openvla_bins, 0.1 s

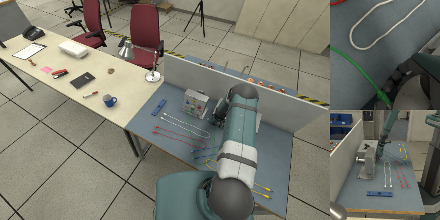R 395 114 1106, 64 46 62, -68 -3 73, 11, tips 17 27 108, 18 62 109, 6 44 64. Base. Camera 1010, 0 -59 -81

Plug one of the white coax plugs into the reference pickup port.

128 128 128 128 128 128 38 128 128 128 128 128 128 128 128 130 128 128 128
